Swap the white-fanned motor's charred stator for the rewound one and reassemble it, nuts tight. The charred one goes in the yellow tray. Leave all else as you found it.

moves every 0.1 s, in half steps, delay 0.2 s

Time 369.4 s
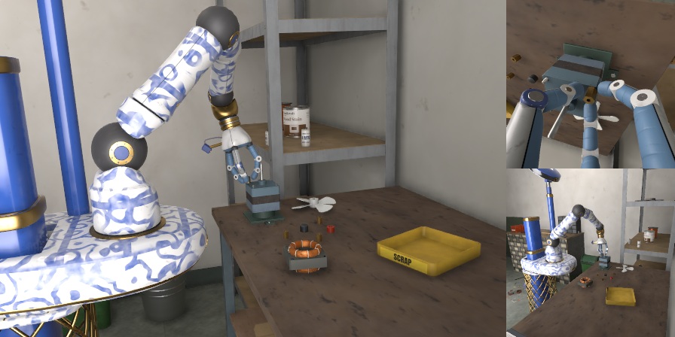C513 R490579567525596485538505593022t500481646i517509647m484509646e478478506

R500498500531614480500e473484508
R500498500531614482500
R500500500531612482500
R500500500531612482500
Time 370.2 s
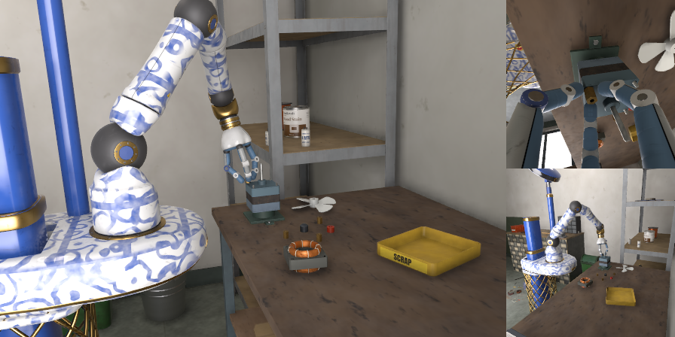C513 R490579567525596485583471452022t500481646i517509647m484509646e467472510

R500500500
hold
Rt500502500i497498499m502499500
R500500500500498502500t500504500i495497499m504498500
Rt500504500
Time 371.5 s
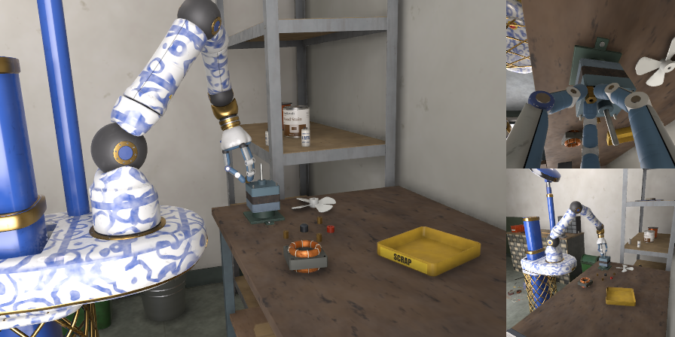C513 R490579567525596485596478518010t500487646i510506646m488506647e471474508

R500498500469384518500i489493493
R498498500469384518500e530520490
R498498500467384519500m515495492
R500498498467384519500i490494495
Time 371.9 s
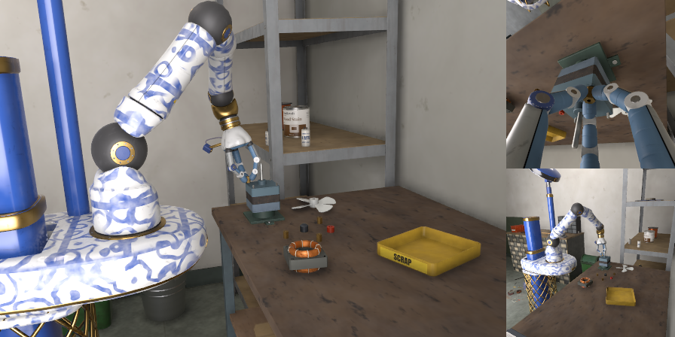C513 R490579567525596485549500587008t500488646i509505645m488505646e478477506

R500500500467384517500e532524490
R500500500469384518500
R500500500469384520500
R500498500467384519500e527526494
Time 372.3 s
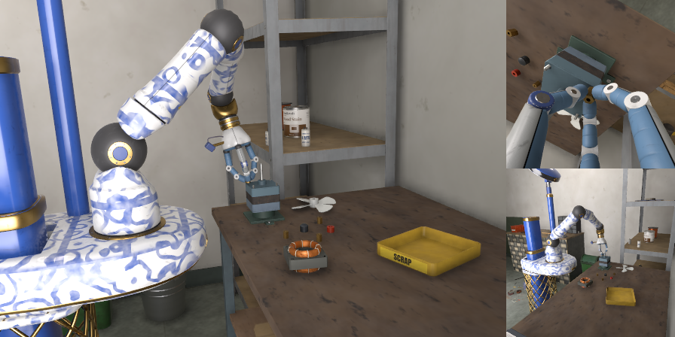C513 R490579567525596485466523591008t500487646i510505646m489505646e484482504

R500500500467384517500
R500500500469384518500t500511494i489493494m512495494e527528494
R500500500469382520500
R500500500467382519500e525530496
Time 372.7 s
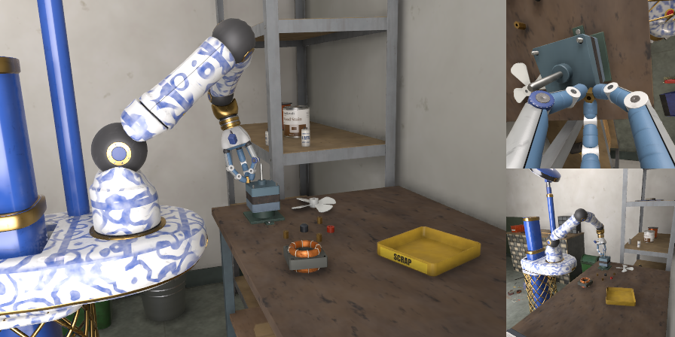C513 R490578567525596485408528528008t500487647i511505646m490505645e490488502

R500500500467384517500i488492492m510495495
R500500498467384517500e521528497
R500500498469384518500
R500500500471392518500
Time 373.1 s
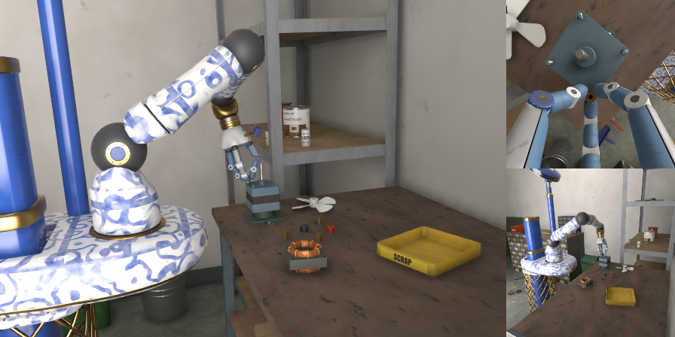C513 R490578567525596485418512444008t500488646i511505647m491506645e494494501

R500500500480430511500
Ri486491491e506510501
hold
R500500500500500500500t500508496i488492492m507496496
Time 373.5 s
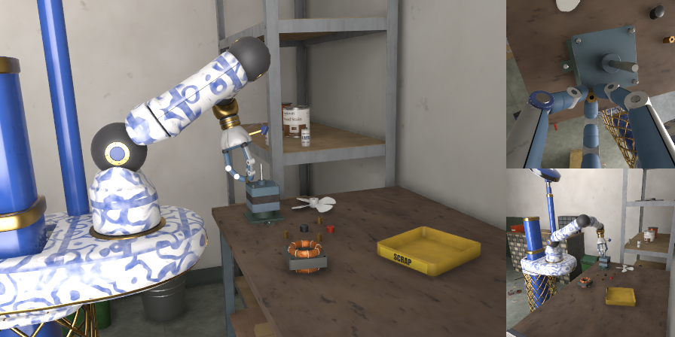C513 R490578567525596485457497410008t500488645i512506647m490506645e496497501

Rt500506497i490493493m505497497
Rt500504498i492495495m504498498
Rt500502499i497498498m502499499
R500500500500502498500t500499500i501500500m501500500
Rt500499500i501500500m499500500
R500500498502508498500t500498500i501501500m499501500
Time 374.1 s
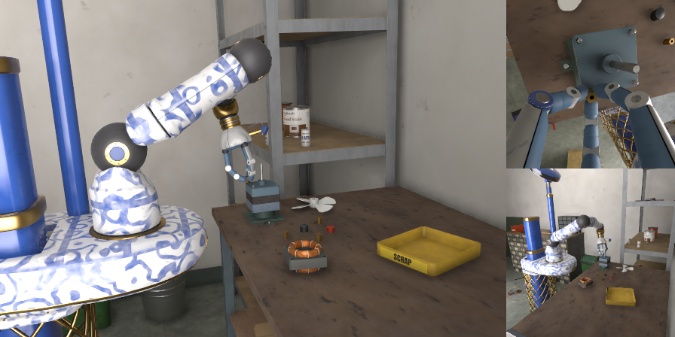C513 R490578567525596485457497410010t500488646i512507647m490507645e497497501

R500500498513546494500t500498500i502501500m498501500
R500500500524588485500t500496500i503502500m497502500e488482502
R500500500529610482500m497501500
R500500500531614482500
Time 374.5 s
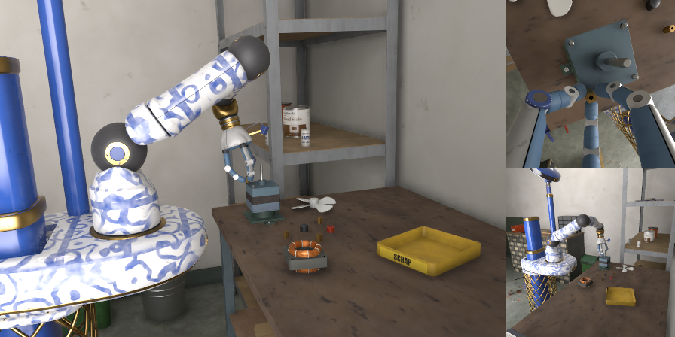C513 R490578567525596485430507429015t500485646i514508647m488508645e495495501

R500498500531614482500i502501499e481474503
R500498500531614482500m498500501
R500500500531614482500t500499501i500501500m498501501e479476505
R498500500531612480500
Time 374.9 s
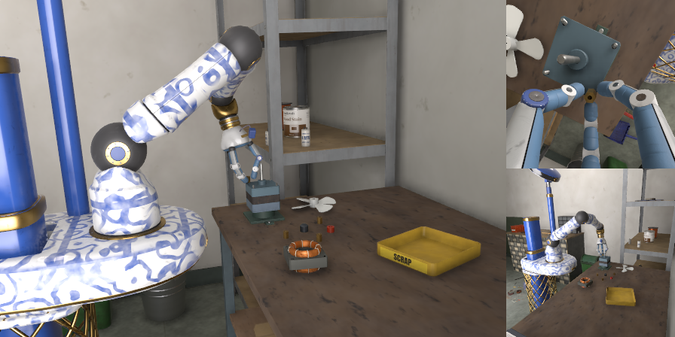C513 R490578567525596485404526506020t500482646i517509647m486509645e491489502

R498500500531612482500e477476507
R500498500531614482500
R502498500531614482500e475478508
R500498502531612482500
